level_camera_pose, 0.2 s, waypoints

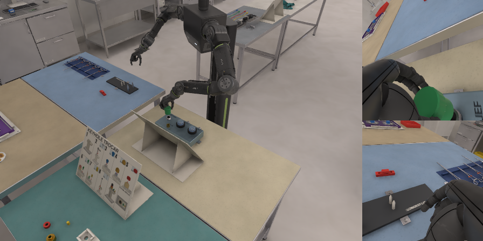R -360 933 1781, -4 88 -46, -100 0 9, 32, tips 13 8 104, 13 70 105, 5 37 62, -8 34 55, -18 33 50. L -106 1012 1332, 0 100 0, 99 0 -11, 39, tips 13 -14 104, 20 -66 105, 5 -65 105, -9 -35 47, -18 -35 43. Base. Camera 1154, -1 64 76, 100 2 0
R410733695496588454400500509032t500500500i500500500m500500500r500500500l500500500 L474753583500600500599500489039t500500500i500500500m500500500r500500500l500500500 B500500500

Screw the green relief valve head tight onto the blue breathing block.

Ri500501500l500500499 L474755583500600500599500489024t501478495i499512498m500511498
